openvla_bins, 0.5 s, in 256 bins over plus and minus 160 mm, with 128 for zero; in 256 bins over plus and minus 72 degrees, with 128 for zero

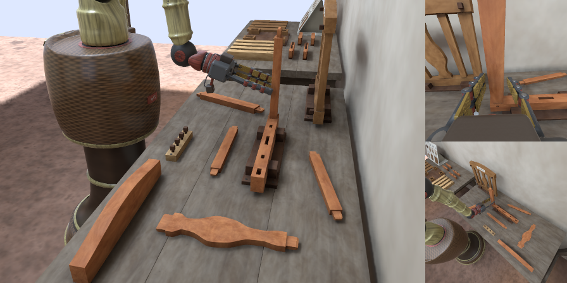R 167 -170 1153, 92 38 -6, -24 46 -85, 54. Base. Camera 553, -2 -88 -47

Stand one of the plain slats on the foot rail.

97 124 123 109 112 138 93 128 128 128
